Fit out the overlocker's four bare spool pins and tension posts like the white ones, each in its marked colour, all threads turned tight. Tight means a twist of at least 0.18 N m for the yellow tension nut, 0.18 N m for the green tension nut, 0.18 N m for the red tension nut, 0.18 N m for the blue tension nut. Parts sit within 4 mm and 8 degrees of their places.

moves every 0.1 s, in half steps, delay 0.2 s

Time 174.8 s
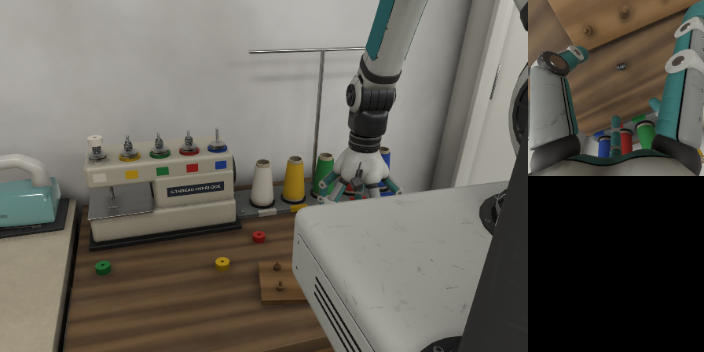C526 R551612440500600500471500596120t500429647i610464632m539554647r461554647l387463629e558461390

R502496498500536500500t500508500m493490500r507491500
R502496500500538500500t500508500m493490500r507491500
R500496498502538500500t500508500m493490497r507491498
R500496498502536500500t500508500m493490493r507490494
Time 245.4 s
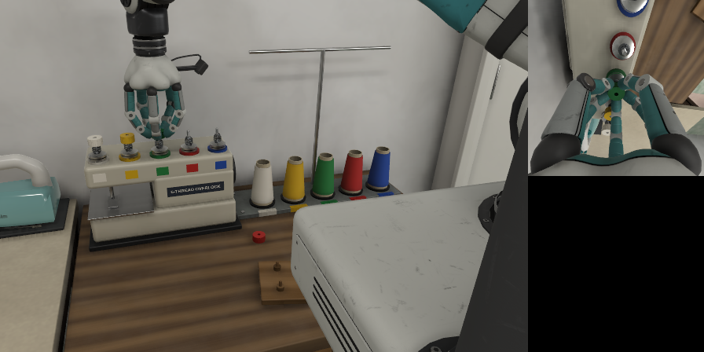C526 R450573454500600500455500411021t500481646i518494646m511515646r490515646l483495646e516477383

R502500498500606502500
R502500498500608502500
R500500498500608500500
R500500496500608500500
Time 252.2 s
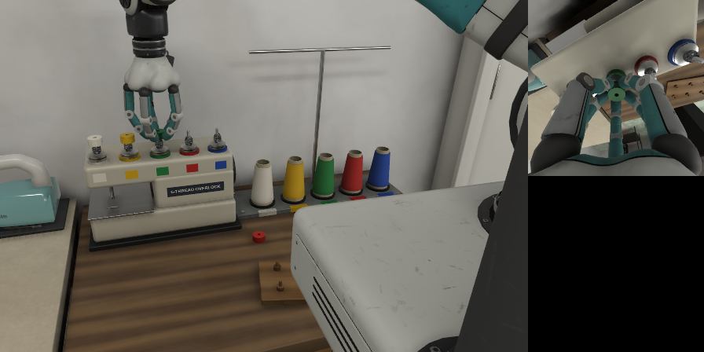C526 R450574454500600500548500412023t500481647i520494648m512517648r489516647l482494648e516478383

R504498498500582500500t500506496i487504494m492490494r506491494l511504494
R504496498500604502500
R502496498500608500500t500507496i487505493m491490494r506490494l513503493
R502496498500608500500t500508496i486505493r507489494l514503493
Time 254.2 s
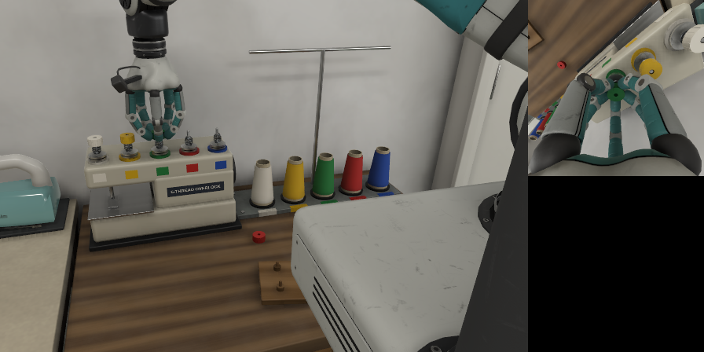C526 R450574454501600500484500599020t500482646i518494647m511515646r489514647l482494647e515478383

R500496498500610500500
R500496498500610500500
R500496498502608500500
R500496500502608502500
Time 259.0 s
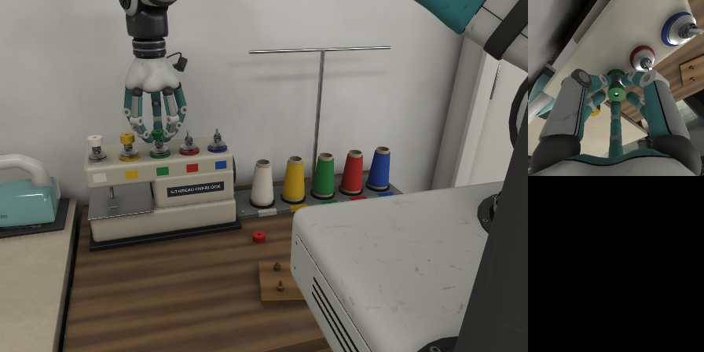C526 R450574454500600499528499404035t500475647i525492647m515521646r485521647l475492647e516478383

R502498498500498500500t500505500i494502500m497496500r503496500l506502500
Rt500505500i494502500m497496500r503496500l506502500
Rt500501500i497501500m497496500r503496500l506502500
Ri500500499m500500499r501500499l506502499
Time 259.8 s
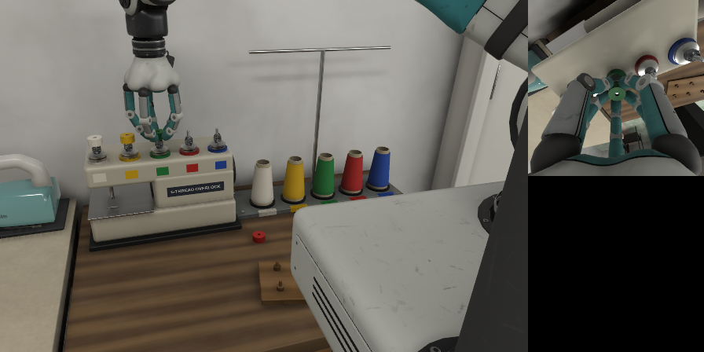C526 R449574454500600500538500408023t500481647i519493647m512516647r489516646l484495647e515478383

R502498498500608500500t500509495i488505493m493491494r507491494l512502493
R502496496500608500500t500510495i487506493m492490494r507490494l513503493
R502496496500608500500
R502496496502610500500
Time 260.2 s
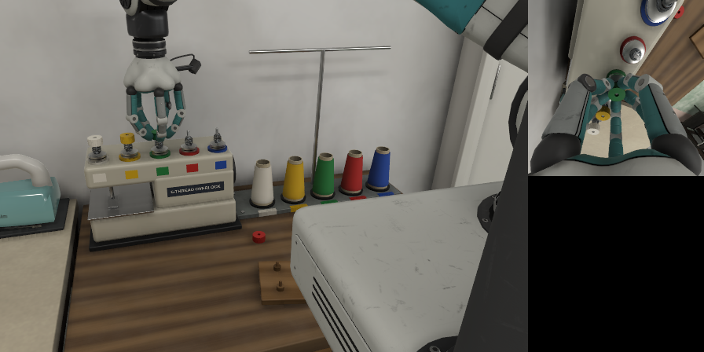C526 R450574454500600500472500404022t500482647i518493647m511516646r489515646l484495647e515478383

R502496496502610500500l513502493
R500496496500608502500
R500496496500608502500
R500496496500608500500
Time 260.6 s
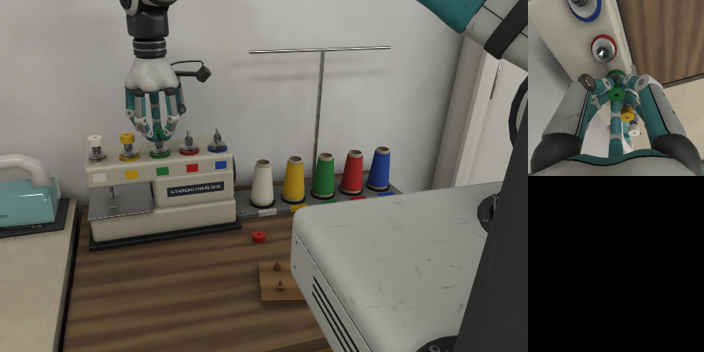C526 R450574454500600500411501454021t500482647i518493647m511515646r488515646l484495647e516477383

R500498496500608500500
R500498498500610500500
R500496498500610502500
R500496498500608502500
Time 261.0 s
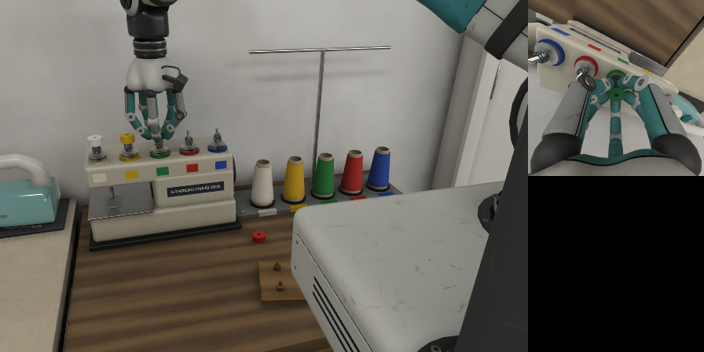C526 R450574454500600500405500530021t500482647i517494647m511515646r488515646l484495647e516477383

R500496498500608500500
R498496498500608500500
R498496498502610500500
R500496498502610500500i488507494m494490494r509491494l514502493
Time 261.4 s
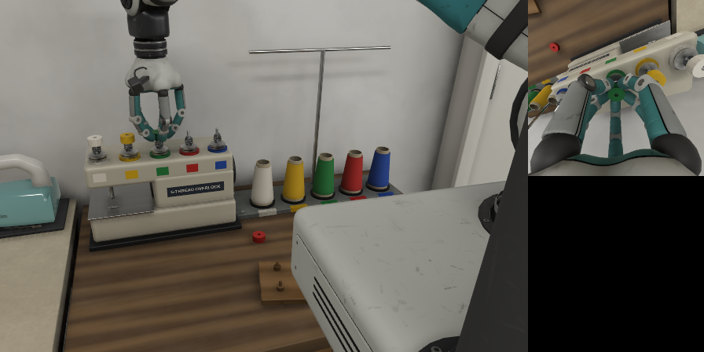C526 R450574454500600500455501589021t500482647i517494647m511515646r488515646l484495647e516478383

R500496498502608502500
R500496500500608502500
R500498500500608500500
R500498500500610500500
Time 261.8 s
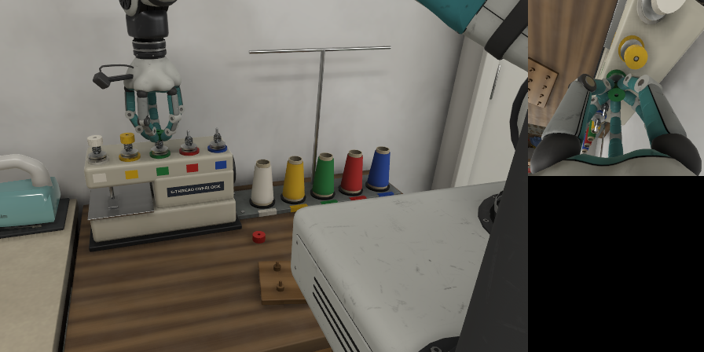C526 R450574454501600500533500594021t500482647i517494647m510516646r488515646l483495647e516477383

R500496500502610500500
R500496500502608500500
R502498500502608500500
R502498500500608502500
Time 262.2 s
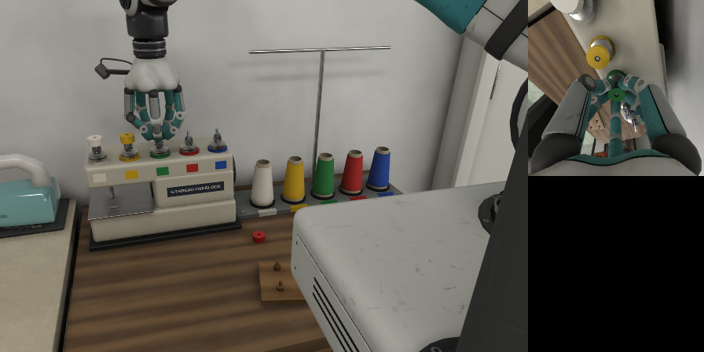C526 R450574454501600500591500542021t500482647i517494647m511516646r488515646l484495647e515478383

R502496500500608502500
R502498500500602500500t500507497i490505495m495491496r506492496l510501495
R502498498500566500500t500502499i497502499m498497499r502497499l504501499
R502496498500526500500t500499500i501500500m500501500r500501500l499500500
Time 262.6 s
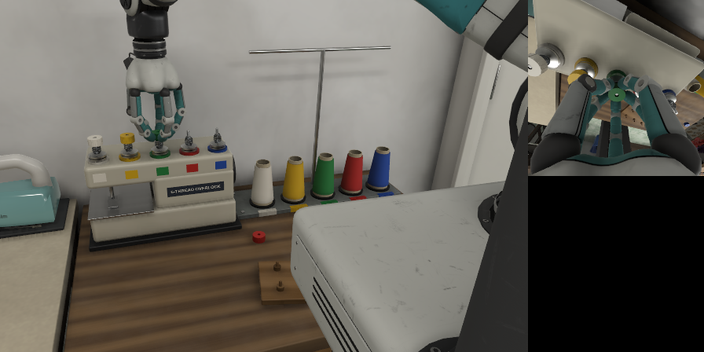C526 R450574454500600499594500465022t500482647i518494647m511516647r488515646l484495647e516478383

hold
Rt500499499m500501499r500501499
Ri501500499m501500499r499500499l499499499
Rt500497500i503499500m502502500r498502500l497498500
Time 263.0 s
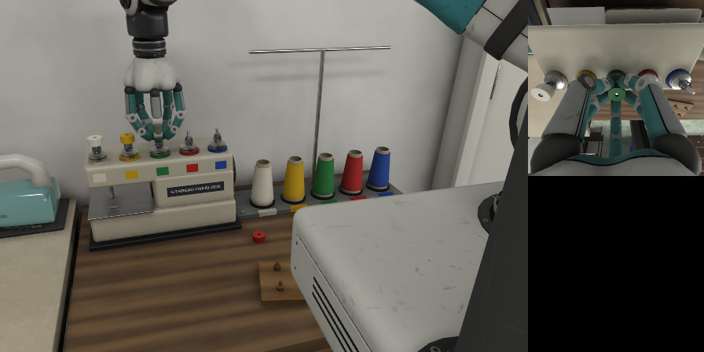C526 R449574454500600499579500439025t500480647i519494648m512518647r488517647l482495647e515478383

Rt500494500i507498499m504505500r496505500l492497499
R504498498500484500500r497505500l494497500
R504498498500444500500i504499500m502502500r499503500l496498500
R502498498500408500500i501500500r500501500
R502498498500394500500m500499500
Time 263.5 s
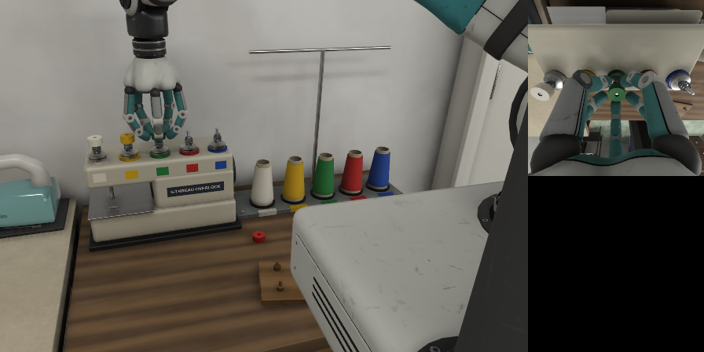C526 R450574454500600499582500443035t500475647i524492647m515521647r485521646l477493646e515478383

R502498498500392502500
R502498498500392502500
R504496498500390500500
R502496498500390500500
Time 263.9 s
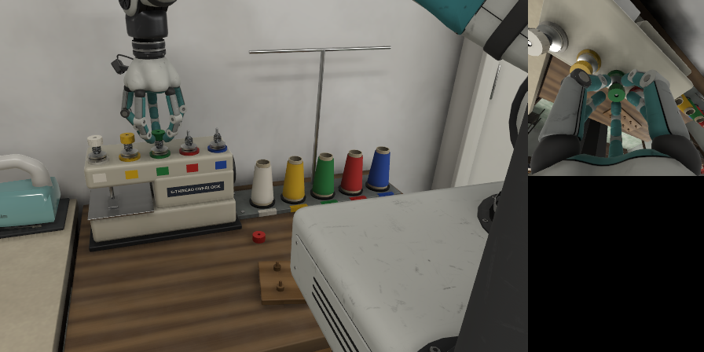C526 R449574454500600500598500521036t500474646i525492647m515521647r484522647l476492647e515478383

R502496498500392500500
R502498498500392500500
R504498498500392502500
R504498498500392502500
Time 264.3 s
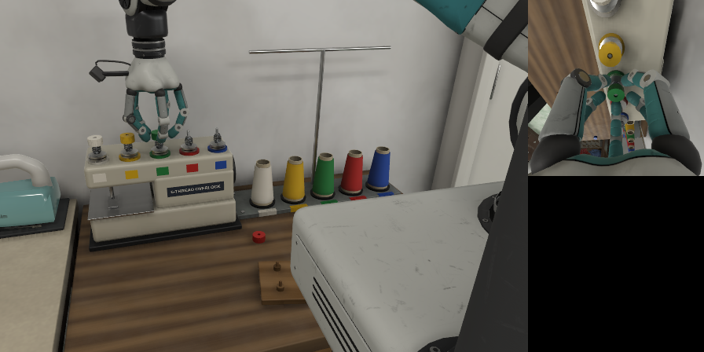C526 R450574454501600500561500579036t500474646i525492647m515521647r484522647l476492647e515478383

R504498498500392500500
R502498498500390500500
R502498498500390500500
R502498498500392500500
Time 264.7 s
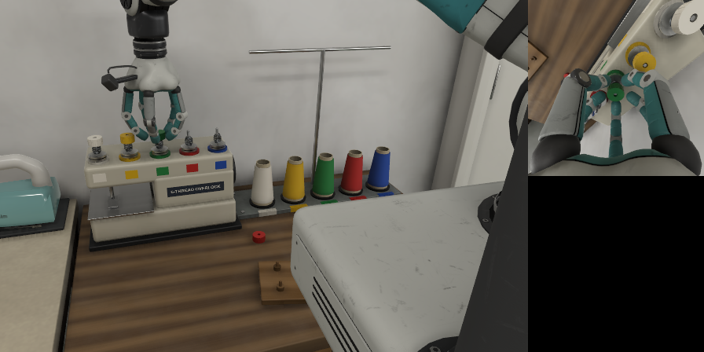C526 R450574454500600500487500599036t500474646i525492647m515521647r484522647l476492647e516477383

R502498498500392500500
R502496498500392500500
R502496498500392500500
R502496498500390500500
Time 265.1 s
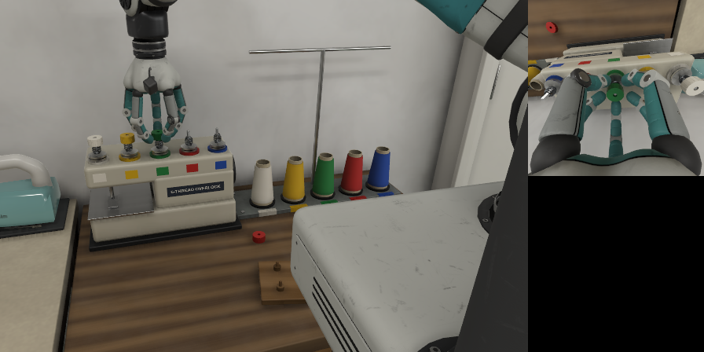C526 R450574454500600500420500559036t500474646i525492647m515521647r484522647l476492647e516478383

R502498498500390500500
R504498498500392500500
R504498498500392500500
R502496498500392502500
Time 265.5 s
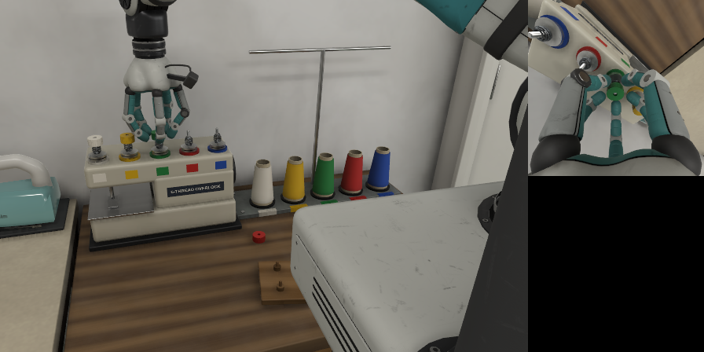C526 R449574454500600500401500484036t500474646i525492647m515521647r484522647l476492647e515478383

R502498498500392502500
R502498498500392500500
R502498498500390500500
R502496498500390500500
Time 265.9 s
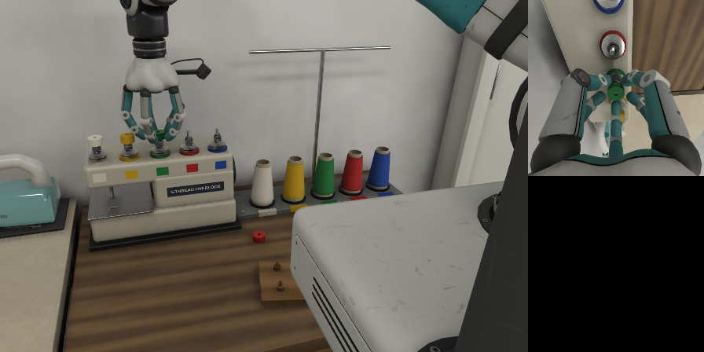C526 R450574454500600500451500413036t500474646i525492647m515521647r484522647l476492647e515478383

R504496500502392500500
R504498498500396502500t500501500i498500500m499499500r501499500l501501500
R502498498500430502500t500505500i495501500m497496500r503496500l504502500
R502498498500472500500
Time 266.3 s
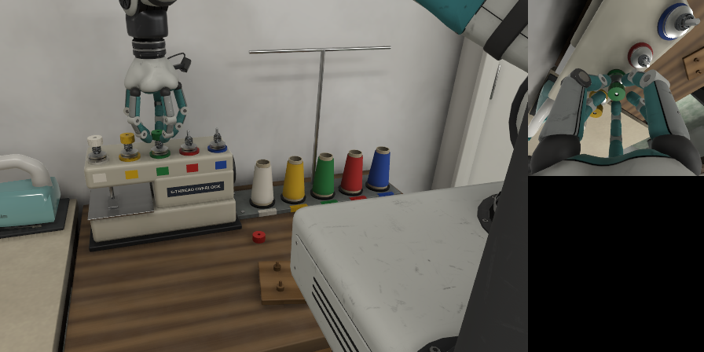C526 R450574454500600500519500402036t500474646i525492647m515521647r484522647l476492647e515478383

Rt500505500i495502500m497496500r503496500l505501500
Rt500505500i495502500m497496500r503496500l505501500
Rt500505500i495502500m497496500r503496500l505501500
Rt500503500i499500500m500500499r503496500l505502500
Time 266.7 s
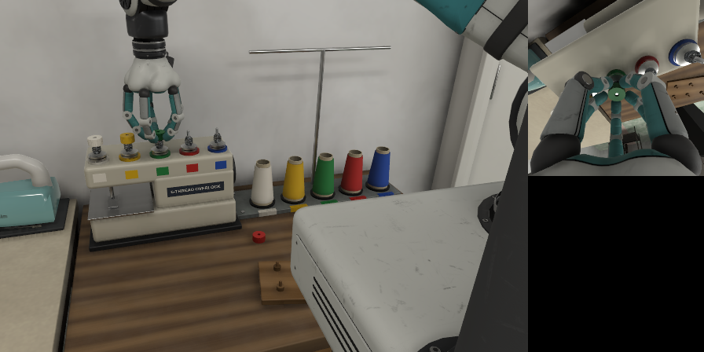C526 R450574454500600500548500412026t500480647i520493647m513518647r487518647l480493647e515478383

R502498498500504500500t500499500i500500499m500500499r503495500l501500500
R502498498500540500500t500504498i493502497m496494497r503496497l505502497
R504498498500582500500t500508496i488504494m492489495r505493495l509503495
R504498500500604500500i487505494r504493495l509503495
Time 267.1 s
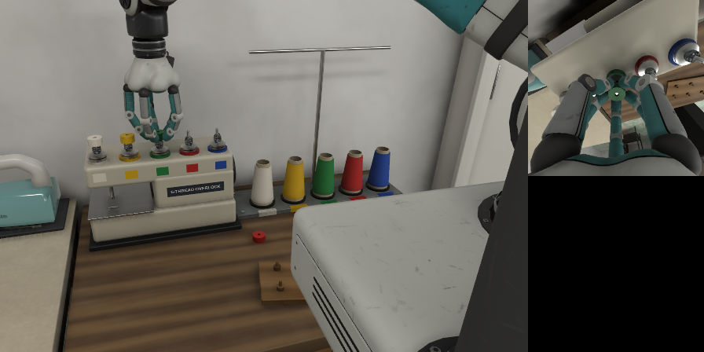C526 R449574454500600500547500412024t500481647i520494648m513518647r489515648l482494648e515478383

R502498498502608500500t500509495m492490494r505491494l510503494
R502498498502608500500t500510495i487505493m492488493r506490493l512503493
R502498498500608500500
R502496498500610502500r506490494
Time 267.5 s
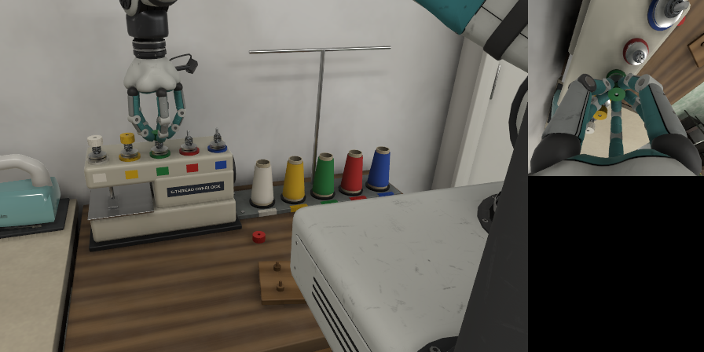C526 R450574454500600500481500402021t500482647i518494647m511516647r490515647l483494647e515478383

R502496496500610502500
R502496496500608500500i487506493
R502498496500608500500
R502496496500608500500
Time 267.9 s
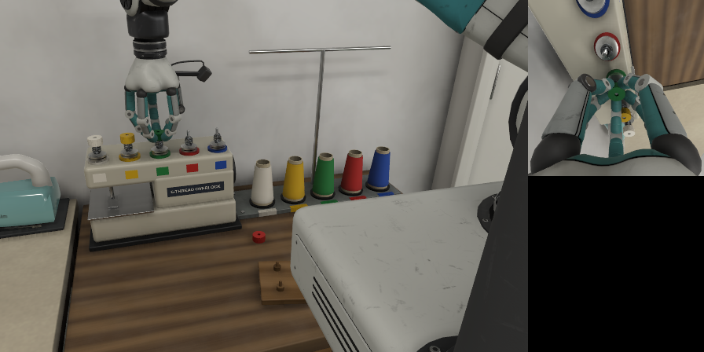C526 R450574454500600500411500454021t500482647i518494647m511516647r490514646l483494646e516477383

R502496496500610500500
R500498498500610500500
R500496496500608500500
R500496496500608500500i487505493m494488494l512504494
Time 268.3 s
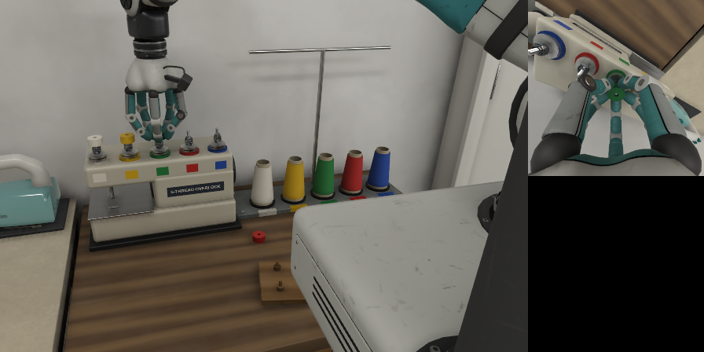C526 R450574454500600500405500531021t500482647i518494647m511516647r490514646l483494646e516478383

R500498498500608500500
R500496498502608500500
R500496498502610500500
R500498498502610502500
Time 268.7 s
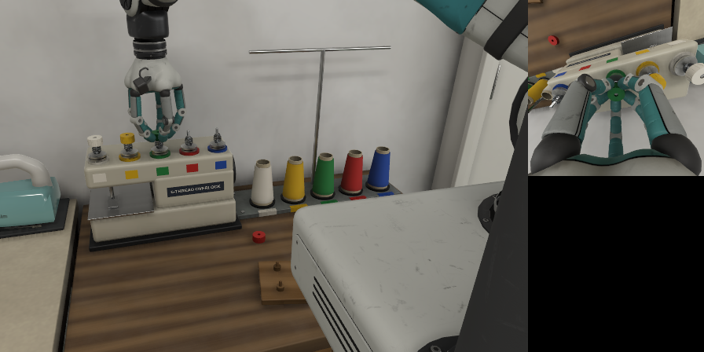C526 R450574454501600500447501585021t500482647i518494647m511516647r489514646l483494647e515478383

R500498498500608502500
R500496498500608500500
R500498498500608500500
R500498498502608500500
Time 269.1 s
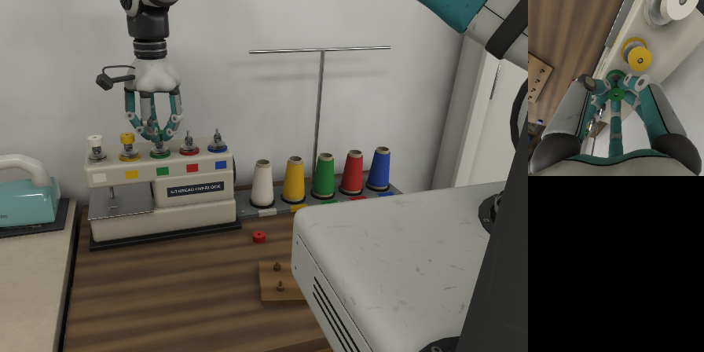C526 R450574454500600500523500597021t500482647i518494647m511516647r489514646l483494647e516477383

R500496498502610502500
R500496500500610502500
R500498500500608500500m494487493
R500498500500608500500
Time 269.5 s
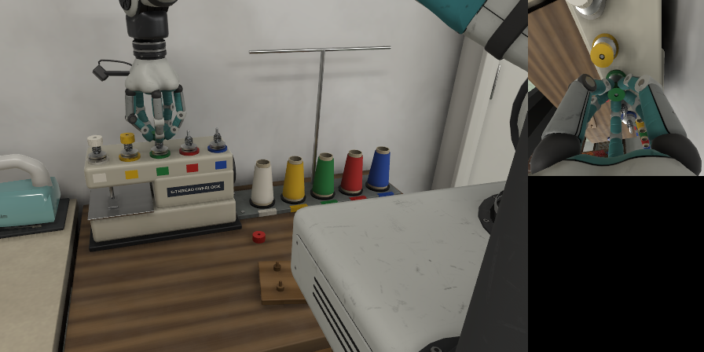C526 R450574454500600500586500551021t500482647i518494647m511516647r490515646l483494647e515477383

R500496500500610500500
R502496500500610500500
R502498500502586500500t500505498i494502497m497493497r503495497l506502497
R502496498502544502500t500501500i499500500m499500500r500499500l501500500
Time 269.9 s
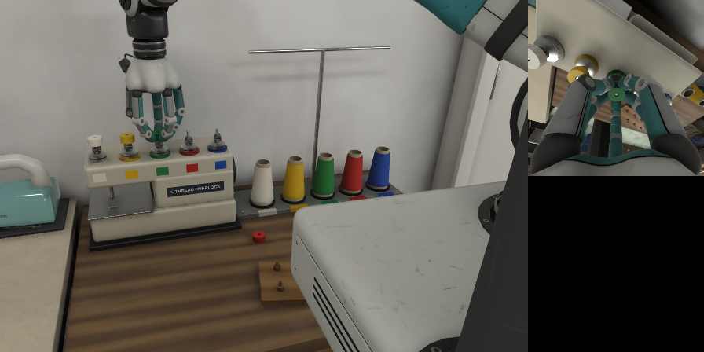C526 R450574454501600499597499474021t500482647i518494647m511516647r490515646l483494647e515478383

Rt500499500i501500500m500501500r500501500l499500500
R502498500r499500500
Rt500499499i500500499m500500499r499500499l499500499
Ri501500499m501500499r499500499l499499499
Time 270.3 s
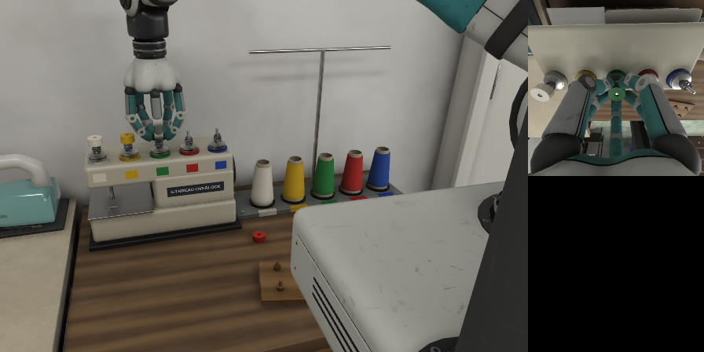C526 R450574454500600500579500439023t500481647i519494648m512518648r489516647l482494647e516477383

R502498498500500500500t500495500i505498500m503503500r497503500l495498500
Rt500494500i506498500m505505499r495506500l494498500
R502496498500468500500i504498500m503503499r496505500
R504496498500424500500t500497500i502499500r498502500
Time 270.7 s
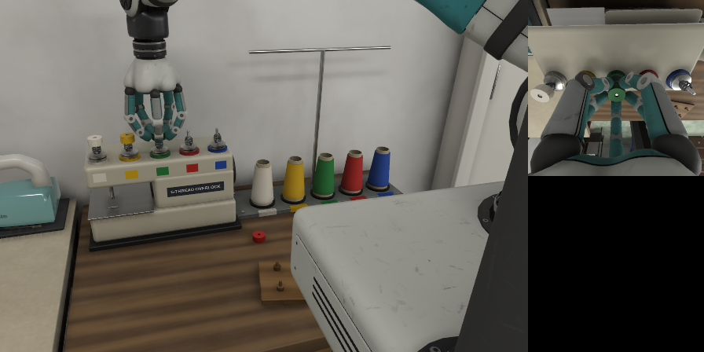C526 R449575454500600500579500439029t500478647i522493647m513519647r487518647l479493646e516478383

R504498498500398500500
R502498498500392500500m500499500
R502498498500392500500
R502496498500392500500
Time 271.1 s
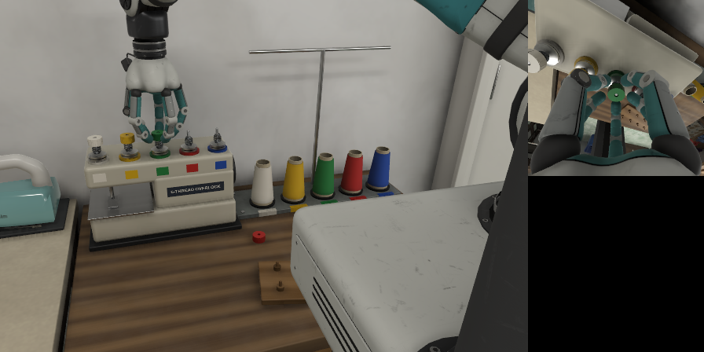C526 R450575454500600500599500490037t500474647i525492647m516522646r484521647l475492646e515478383

R502496498500392500500
R502498498500392500500
R504498498500392500500
R504498498500392500500
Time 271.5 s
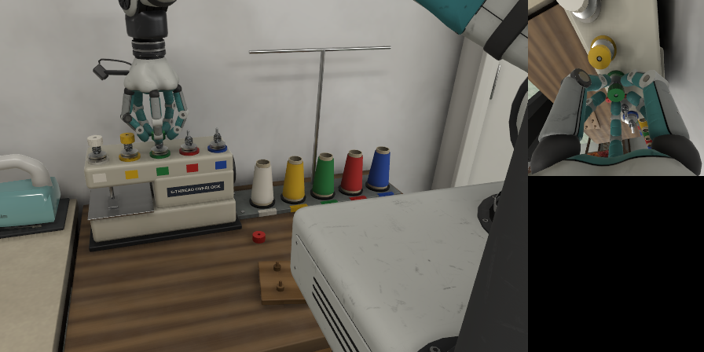C526 R449574454501600500577499564036t500474647i525492647m516521646r484521647l475492646e515478383

R502496498500390502500
R502498498500390500500
R504498498500392500500
R504498498498392500500
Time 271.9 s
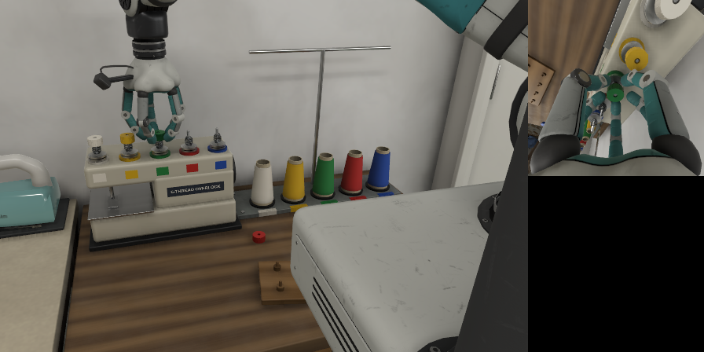C526 R449574454500600500508500600036t500474647i525492647m516521646r484521647l475492646e515477383

R502498498500392500500
R502498498500392500500
R502496498500392500500
R504498498500390500500
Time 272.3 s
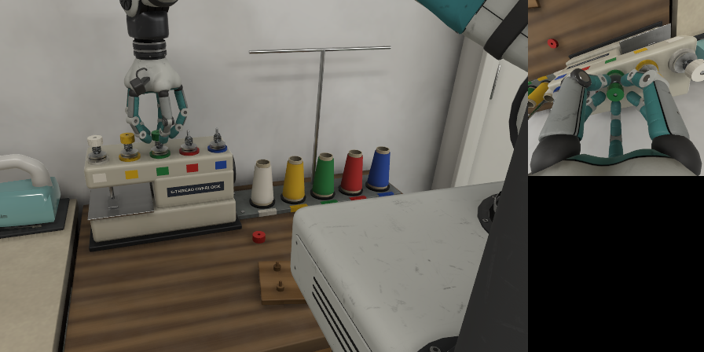C526 R449575454500600500435500576036t500474647i525492647m516521646r484521647l475492646e516478383

R502498498500390500500
R502496498500392500500
R502496498500392500500
R502498498500392500500
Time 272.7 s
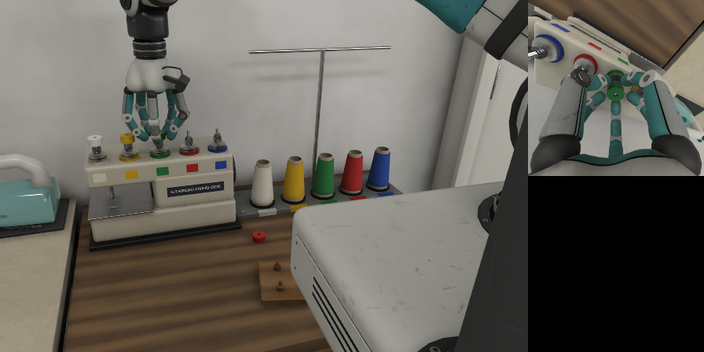C526 R450574454500600500400500506036t500474647i525492647m516521646r484521647l475492646e516478383

R502498498500392500500
R502498498500392500500
R502496498500390502500
R504496498500390502500
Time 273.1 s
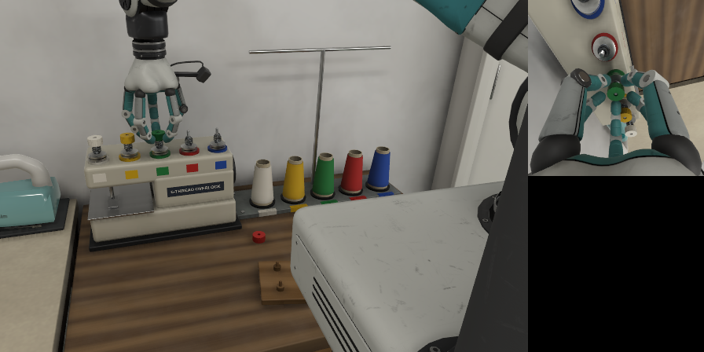C526 R450575454500600500426500433036t500474647i525492647m516521646r484521647l475492646e515478383

R504496498500392500500
R502498498502392500500t500503500i497501500m498498500r502497500l503501500
R502498498500394500500t500505500i495502500m497497500r503496500l504501500
R502498498500414500500t500505500i495502500m497497500r503496500l505501500
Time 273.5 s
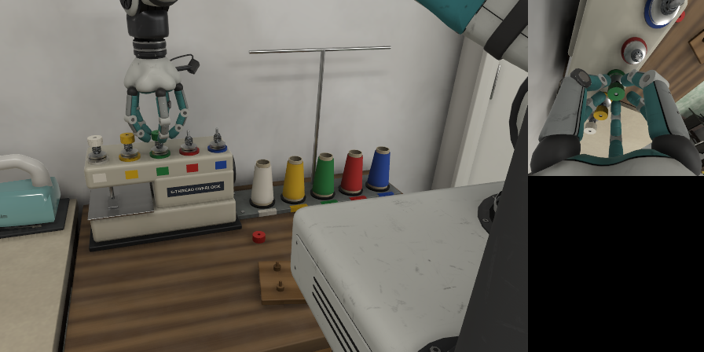C526 R450574454500600500497500400036t500474647i525492647m516521646r485521647l475492646e516478383

R504498498500454500500t500505500i495502500m497496500r503496500l505501500
Rt500505500i494502500m497496500r503496500l505502500
Rt500505500i499500499m497496500r503496500l505502500
R502498498t500500499m497496500r501499500l505502500
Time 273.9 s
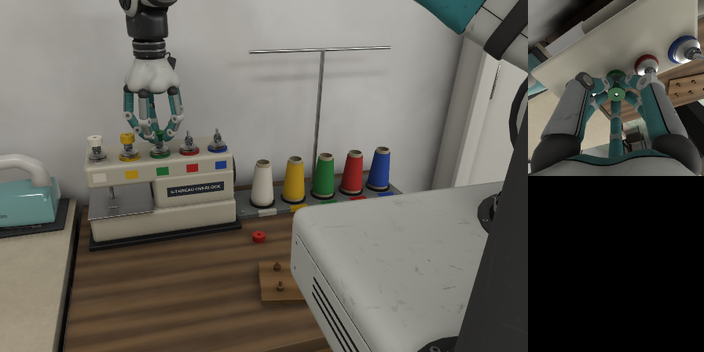C526 R450574454500600500545500411025t500480647i520494647m512517646r488517647l480493647e515478383

R502498498500522502500t500503498i493502497m498497498r503496497l504501498
R502498498500562500500t500508496i486504494m494491494r507490494l510503494
R502498498500596500500t500512494i482506491m490488491r509487491l514504491
R502498498500608500500t500512494i482507490m490488491r510486491l516504490
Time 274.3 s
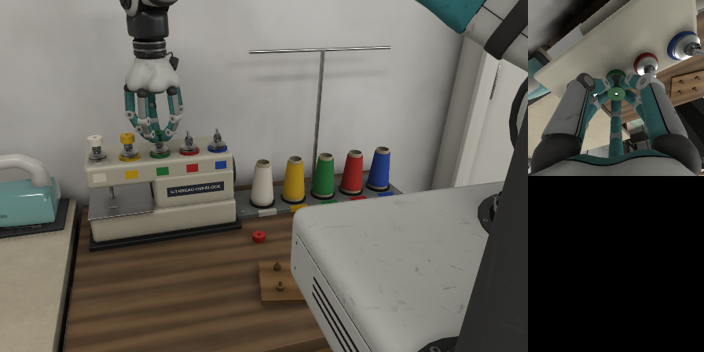C526 R450574454500600500534500406022t500481647i519493647m512515647r489515647l482494647e516478383

R502498498500610500500t500513493i480507489m489486490r510485490l517504490
R502498498500610500500t500514492i479508487m488485488r512484488l519504488
R502496498502610500500t500515492i478508487m487484488r512483488l520504488
R502496498502610500500
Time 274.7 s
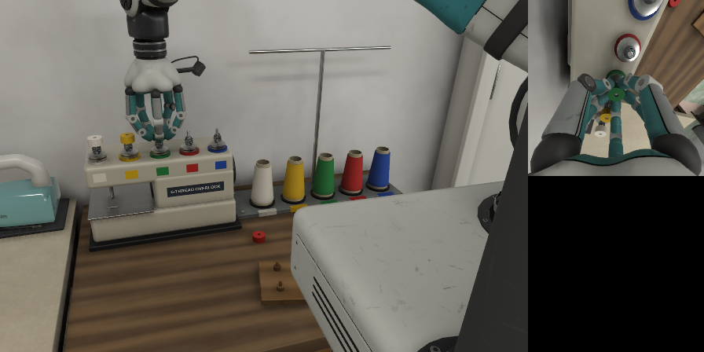C526 R450575454500600500458500409020t500482646i518494647m511514646r489514646l483495646e516478383

R500496498500610500500
R500496498500610502500
R502496498500610502500
R502496498500610500500
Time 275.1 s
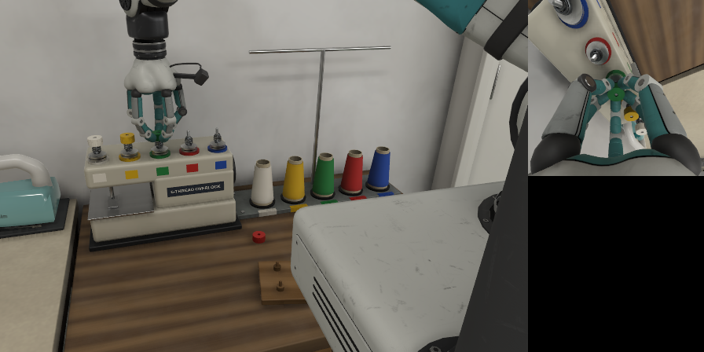C526 R450575454500600500405500468019t500482646i518494647m511514646r489514646l483495646e515478383

R500496498500610500500r513485488
R500496498500610500500
R500496498502610502500i479509487m488485489l521504487
R500496498502608502500
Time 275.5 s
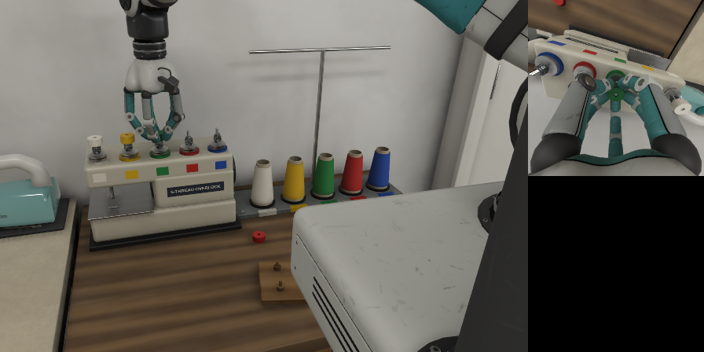C526 R450575454501600500411501546019t500482646i518494647m511514646r489514646l483495646e515478383

R500496498500608500500
R500496498500610500500
R500496498500610500500
R500496498502610502500
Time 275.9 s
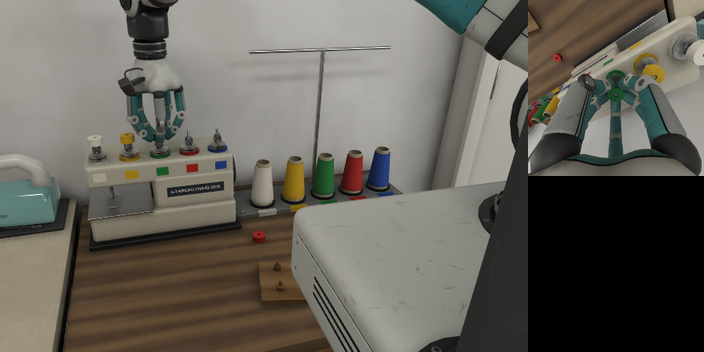C526 R450575454501600500471501596019t500482646i518494647m511514646r489514646l483495646e515478383

R500496498502610502500r514484488l522502487
R500496498500610500500
R500496500500610500500
R500496500502612500500m485486488r511482488l522499487
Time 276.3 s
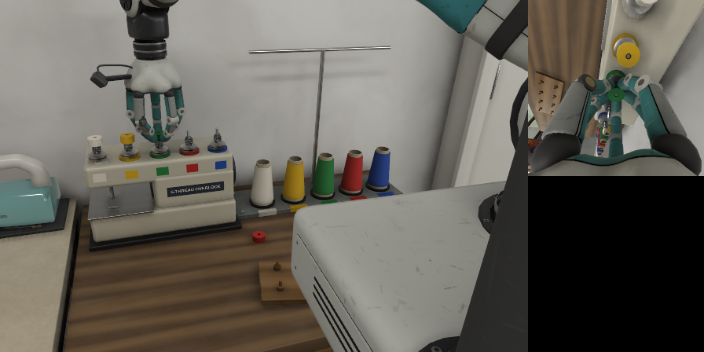C526 R450575454500600500548500588020t500483646i518494647m512514646r490515646l483496646e516477383

R500496500502612500500
R500496500500612502500i480512487m482488488r508481488l523496487
R502496500500590502500i481513487m480489487r506479488
R504496500500550500500i484515489m477491488r503476488l520499489
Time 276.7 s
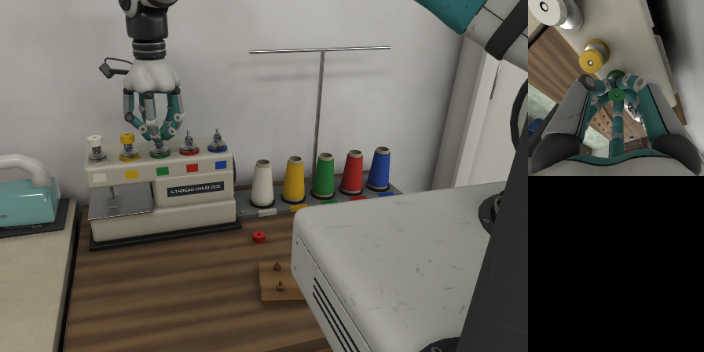C526 R450575454501600500597499526021t500483646i516491646m516512646r494518646l484495645e515478383

R504496498i487518489m476493488r500475488l522496488
Rm475494488r500474488l523495488
Rt501513492i488520489r499473487l523494487
Rt500507496i493511495m488493494r504487494l513499494
